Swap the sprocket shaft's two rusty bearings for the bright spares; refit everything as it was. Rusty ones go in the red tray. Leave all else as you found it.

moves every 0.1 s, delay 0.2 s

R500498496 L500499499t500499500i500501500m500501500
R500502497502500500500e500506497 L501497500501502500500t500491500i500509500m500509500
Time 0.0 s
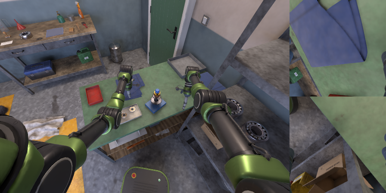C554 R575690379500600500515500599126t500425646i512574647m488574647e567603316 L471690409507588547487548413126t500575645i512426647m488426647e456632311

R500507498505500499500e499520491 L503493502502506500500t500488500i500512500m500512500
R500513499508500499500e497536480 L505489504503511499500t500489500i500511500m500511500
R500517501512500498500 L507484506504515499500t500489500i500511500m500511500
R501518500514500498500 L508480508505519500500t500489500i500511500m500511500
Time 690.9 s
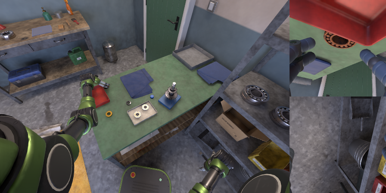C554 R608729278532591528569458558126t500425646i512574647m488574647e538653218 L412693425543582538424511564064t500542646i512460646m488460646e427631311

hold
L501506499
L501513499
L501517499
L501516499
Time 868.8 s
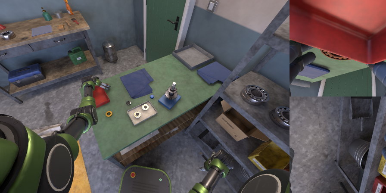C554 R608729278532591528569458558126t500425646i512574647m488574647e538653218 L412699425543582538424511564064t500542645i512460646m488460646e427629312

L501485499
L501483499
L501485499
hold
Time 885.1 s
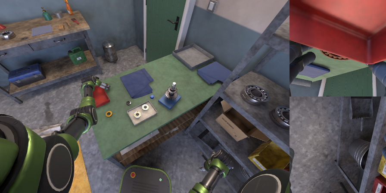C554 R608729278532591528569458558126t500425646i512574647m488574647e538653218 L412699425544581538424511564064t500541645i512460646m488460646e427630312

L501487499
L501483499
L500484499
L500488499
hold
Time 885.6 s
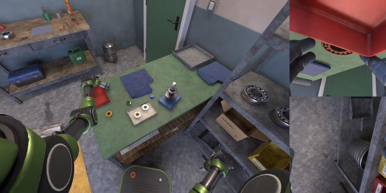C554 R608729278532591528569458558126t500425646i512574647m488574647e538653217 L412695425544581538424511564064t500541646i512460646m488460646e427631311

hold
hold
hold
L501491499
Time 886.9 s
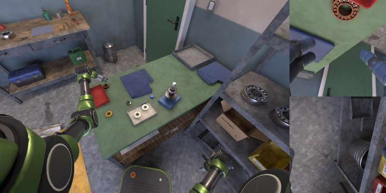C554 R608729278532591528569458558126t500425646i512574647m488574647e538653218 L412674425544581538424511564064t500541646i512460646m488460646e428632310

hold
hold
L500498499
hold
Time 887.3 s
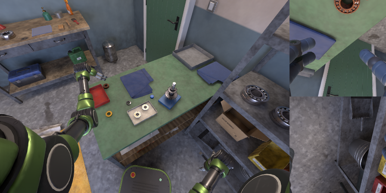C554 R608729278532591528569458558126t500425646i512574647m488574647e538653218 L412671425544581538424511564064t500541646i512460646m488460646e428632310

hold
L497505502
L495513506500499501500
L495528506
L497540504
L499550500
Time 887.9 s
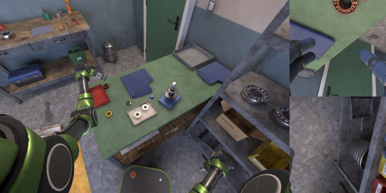C554 R608729278532591528569458558126t500425646i512574647m488574647e538653218 L411673426543582538424511564064t500541646i512460646m488460646e427630312

L500552499500500500500
L500546498
L500536499
L501525498
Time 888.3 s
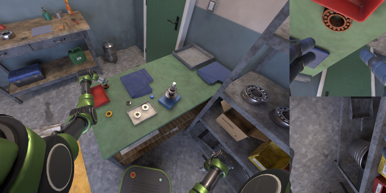C554 R608729278532591528569458558126t500425646i512574647m488574647e538653218 L411691427543582538424511564064t500541646i512460646m488460646e426628313

L501517498
hold
L500504499i500501501
hold
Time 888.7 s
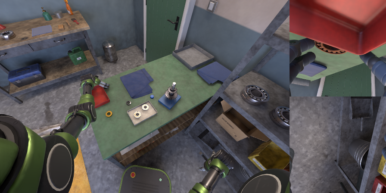C554 R608729278532591528569458558126t500425646i512574647m488574647e538653218 L411698427543582538424511564065t500541646i512459646m488460646e426626315

hold
hold
L501490499t500501499
L501480499
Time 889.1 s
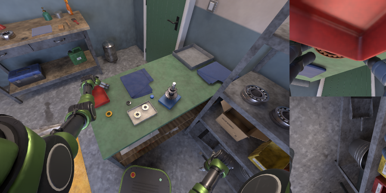C554 R608729278532591528569458558126t500425646i512574647m488574647e538653218 L411699427543582538424511564064t500541646i512459647m488460646e425626316

L501463499
L500451499
L500443499
L501442498
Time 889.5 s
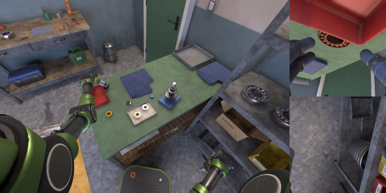C554 R608728278532591528569458558126t500425646i512574647m488574647e538653217 L411687427543582538424510564065t500542645i512459647m488460646e427629313

L501451499t500500501
L501463499
L501478499
hold
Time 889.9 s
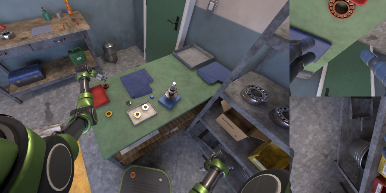C554 R608729278532591528569458558126t500425646i512574647m488574647e538653218 L411672427543582538423510564065t500542646i512460647m488460646e427630312

hold
hold
hold
L499507499
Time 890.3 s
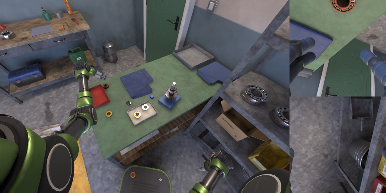C554 R608729278532591528569458558126t500425646i512574647m488574647e538653218 L411671427543582538424511564065t500542646i512460647m488460646e427630312

L498516500
L498530500
L499540500
L500549499
L500550499
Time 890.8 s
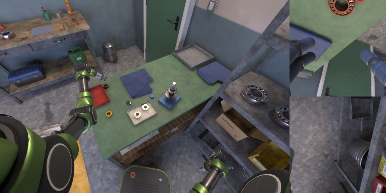C554 R608729278532591528569458558126t500425646i512574647m488574647e538653218 L410677427543582538424511564065t500542646i512460647m488460646e426629313

L500544499
L500535498
L501525498
L501516498
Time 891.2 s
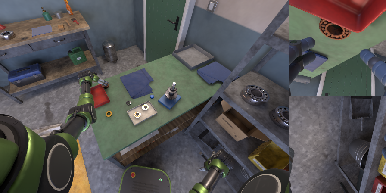C554 R608729278532591528569458558126t500425646i512574647m488574647e538653217 L410693427543582538424511564065t500542646i512460647m488460646e426627315

L501509499
hold
hold
hold
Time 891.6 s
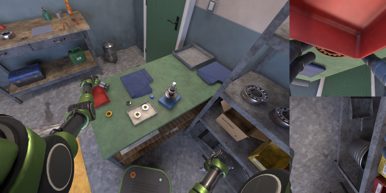C554 R608729278532591528569458558126t500425646i512574647m488574647e538653218 L410699427543582538424511564065t500542646i512459647m488460646e425625316

Li500501499
Lt500500499
L500494499
L500486499i500501500
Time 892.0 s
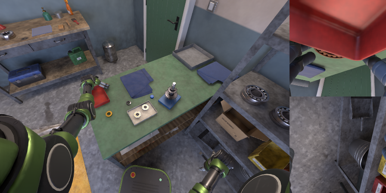C554 R608729278532591528569458558126t500425646i512574647m488574647e538653218 L410699427543582538424510564065t500541645i512459646m488460646e425625316

L500471499
L500457498
L501446498
L501441499
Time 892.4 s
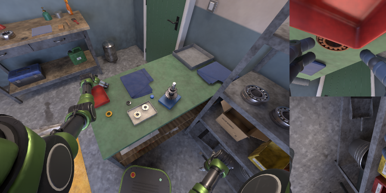C554 R608728278532591528569458558126t500425646i512574647m488574647e538653217 L410690427543582538424510564064t500541645i512460646m488460646e426628314

L501446499i500499500
L501457499
L501471499
L501484499
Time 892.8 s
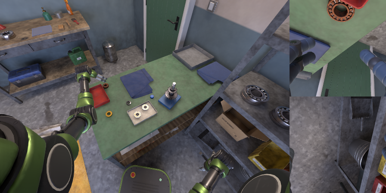C554 R608729278532591528569458558126t500425646i512574647m488574647e538653218 L410675427543582538423510564064t500541645i512460646m488460646e426629312

hold
hold
L500498499
hold
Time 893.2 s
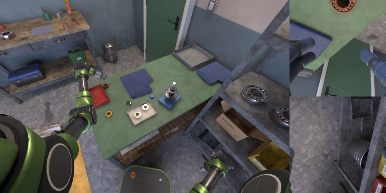C554 R608729278532591528569458558126t500425646i512574647m488574647e538653218 L410671427543582538424511564065t500541645i512459646m488460646e426629313

L500500499
L499507499
L499516500
L499529500
L499541500
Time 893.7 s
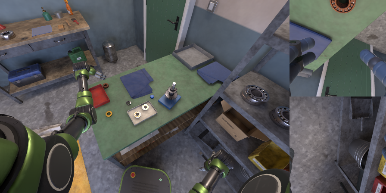C554 R608729278532591528569458558126t500425646i512574647m488574647e538653218 L410674428543582538424511564065t500541645i512459646m488460646e426629313

L500549499
L500551499500500500500
L501544498
L501535498
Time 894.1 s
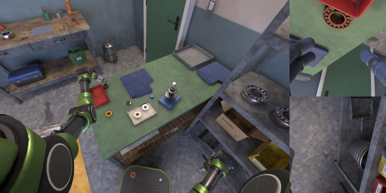C554 R608729278532591528569458558126t500425646i512574647m488574647e538653218 L410690428544582538424511564065t500541645i512459646m488460646e426627314

L500524498
L501516498
L500508499
Li500501500
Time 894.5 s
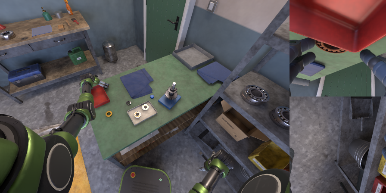C554 R608729278532591528569458558126t500425646i512574647m488574647e538653218 L410698428543582538424511564065t500541645i512458646m488460646e425624317

hold
Li500502500
hold
hold
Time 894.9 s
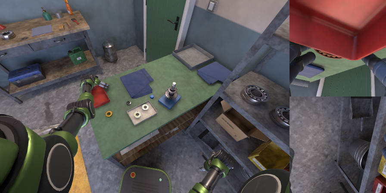C554 R608729278532591528569458558126t500425646i512574647m488574647e538653218 L410699428543582538424511564065t500541645i512459646m488460646e424624317

L501490499
L501479499
L501463499i500500501
L501451499
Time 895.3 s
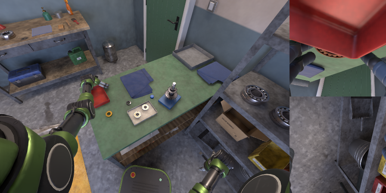C554 R608729278532591528569458558126t500425646i512574647m488574647e538653217 L410695428543582538424511564064t500541645i512460646m488460646e425625316

L501443498
L501442498t500500501
L501451498i500500499
L500464499
